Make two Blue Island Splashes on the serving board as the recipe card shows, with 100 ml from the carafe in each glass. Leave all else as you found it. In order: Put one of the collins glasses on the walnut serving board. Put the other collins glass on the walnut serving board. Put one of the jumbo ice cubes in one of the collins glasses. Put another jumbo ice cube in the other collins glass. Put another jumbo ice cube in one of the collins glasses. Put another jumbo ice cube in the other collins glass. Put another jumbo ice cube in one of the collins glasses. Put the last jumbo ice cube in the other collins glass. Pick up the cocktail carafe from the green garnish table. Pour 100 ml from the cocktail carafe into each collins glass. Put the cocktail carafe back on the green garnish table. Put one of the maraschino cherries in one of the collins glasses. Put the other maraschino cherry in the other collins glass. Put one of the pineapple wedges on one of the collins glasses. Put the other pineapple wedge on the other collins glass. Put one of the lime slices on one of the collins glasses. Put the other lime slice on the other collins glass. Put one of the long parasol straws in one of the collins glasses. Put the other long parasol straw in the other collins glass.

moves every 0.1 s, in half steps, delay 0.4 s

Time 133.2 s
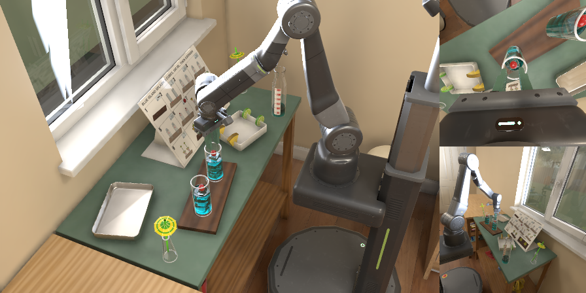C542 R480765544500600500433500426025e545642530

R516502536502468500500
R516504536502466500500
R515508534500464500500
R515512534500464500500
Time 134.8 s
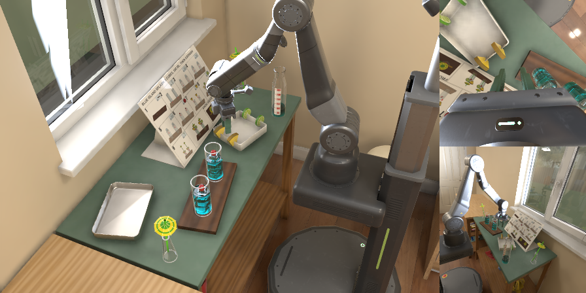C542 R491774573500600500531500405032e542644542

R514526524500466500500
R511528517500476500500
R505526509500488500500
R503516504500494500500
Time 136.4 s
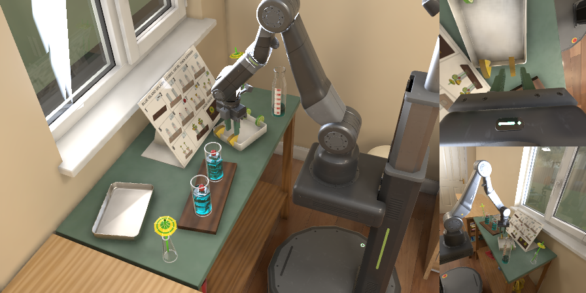C542 R496786583500600500571500430032e533649551

hold
hold
R502508500
R500520500500500500496
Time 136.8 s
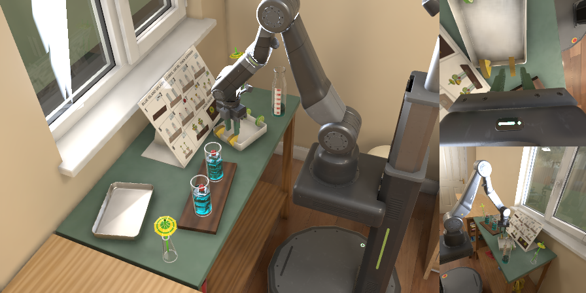C542 R496786583500600500571500430032e533649551

R500532500
R500536500502500500494
R500532500
R502522498
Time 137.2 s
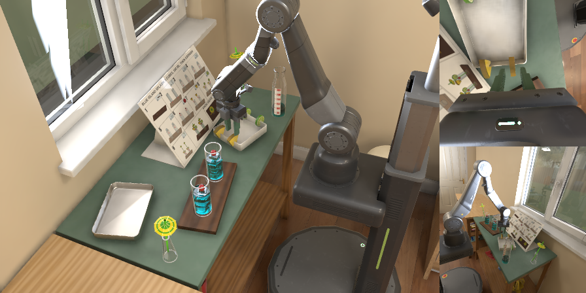C542 R496787583500600500571500430032e533650551

R502512498
R502504500500500502493
hold
R502500500500500500493
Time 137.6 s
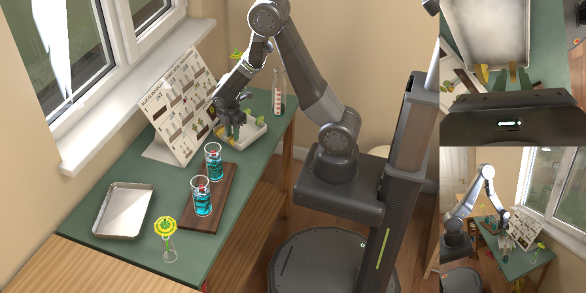C542 R496793584501600500571500430026e527654553

hold
R502500498500500500495
hold
hold
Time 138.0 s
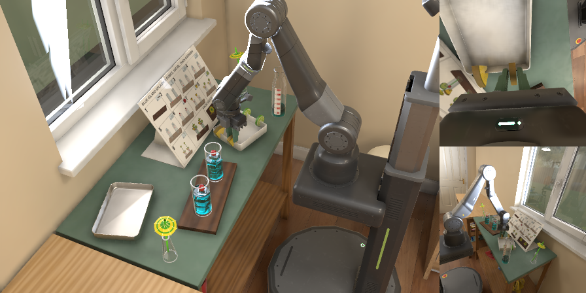C542 R496796584500600500571501430019e525655554

R502500500500500500504
R502498500
R502488500
R500474500
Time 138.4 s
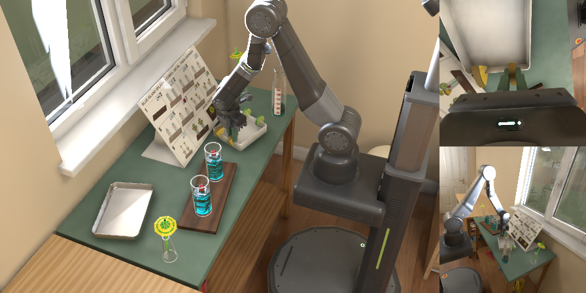C542 R496796584500600500571500430012e525655554

R502464498
R503460493
R503456479500496500500
R502454459500492500500
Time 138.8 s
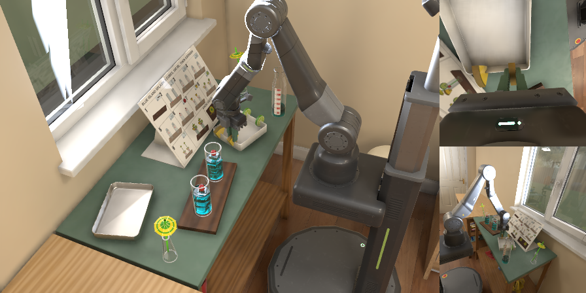C542 R496795584500600500571500430012e526654554

R506450434500488500500
R510448416498486500500
R510446407498484500500
R510448407500484500500
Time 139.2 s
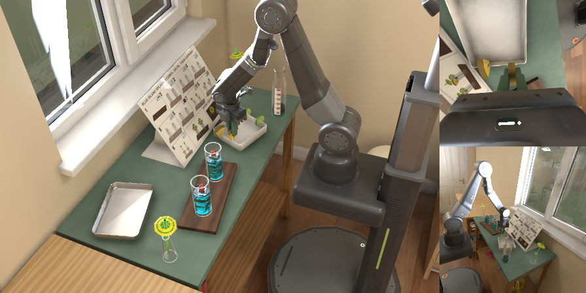C542 R496788583500600500572500430012e533649550

R506448406500484500500
R498450405498482500500
R488456405498482498500
R475460405498482498500
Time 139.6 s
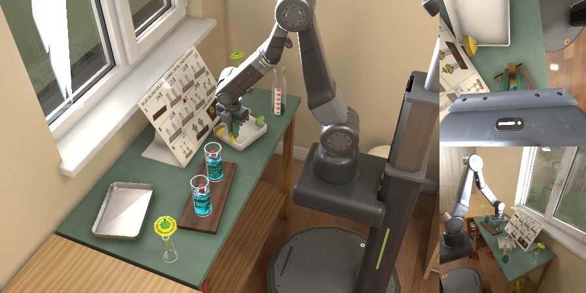C542 R497775565500600501579501439012e545642538

R463464404498482500500
R456468408498484500500
R446470411498484500500
R440474414498484500500
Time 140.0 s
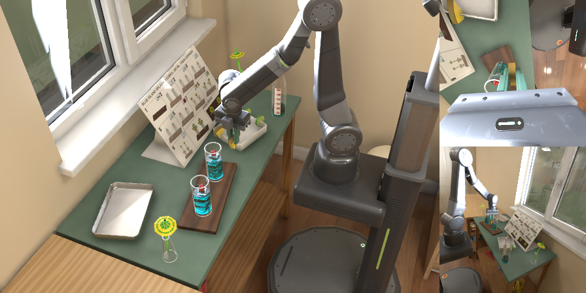C542 R497765544500600501586501449012e558638530

R438478414498484500500
R437484415498486500500
R441490420498486500500
R449496429500488500500
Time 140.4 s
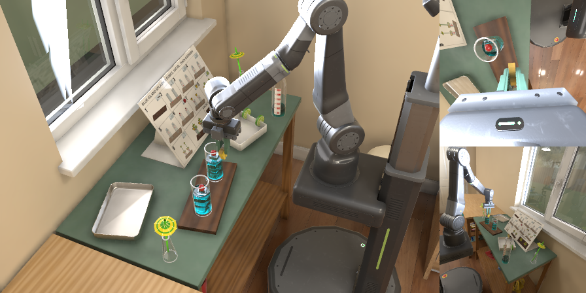C542 R487757524500600501592500461012e558639524

R464504447500492500500
R477514467498494500500
R490520485
R497526496
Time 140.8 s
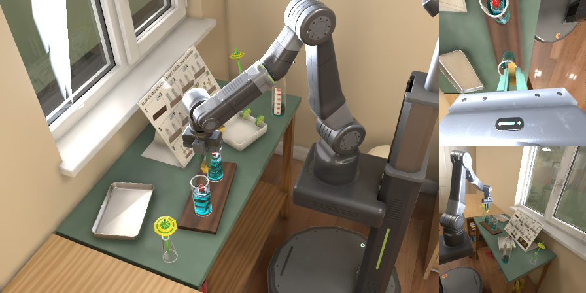C542 R475754507500600500595500470012e548642517

R502520502
R502508502
hold
R502500502
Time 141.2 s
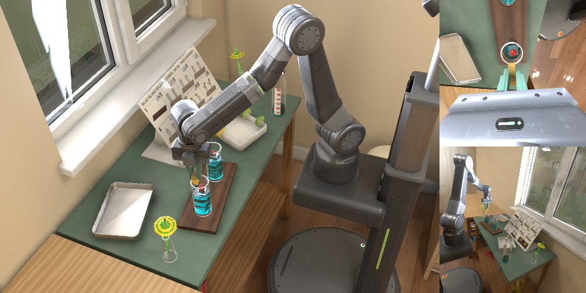C542 R468757497500600500597500476012e542645513

hold
hold
hold
hold
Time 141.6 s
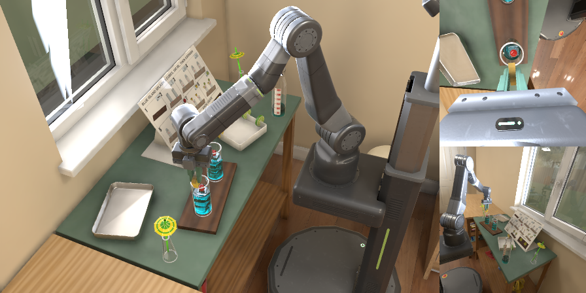C542 R468759497500600500597500476012e540646512

hold
R503498504
hold
hold
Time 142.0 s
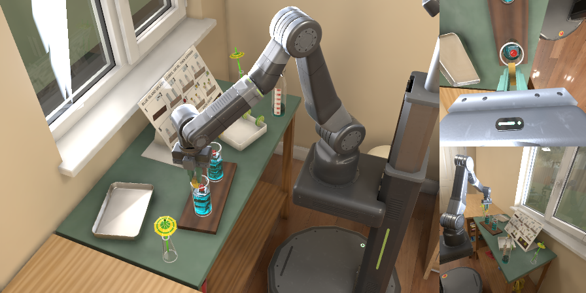C542 R468760497500600500597500476012e540646512

hold
hold
hold
hold
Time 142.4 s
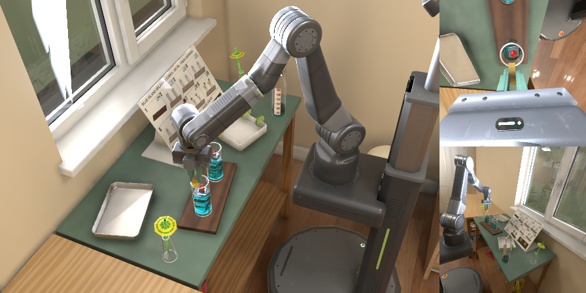C542 R468760497500600500597500476012e540646512

hold
hold
R502508502
R505516503
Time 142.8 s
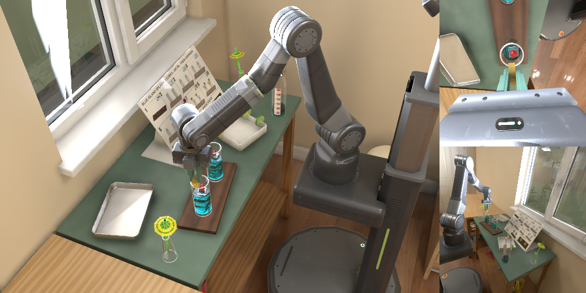C542 R468760497500600500597500476012e540646512

R502518502
R502516502
hold
hold
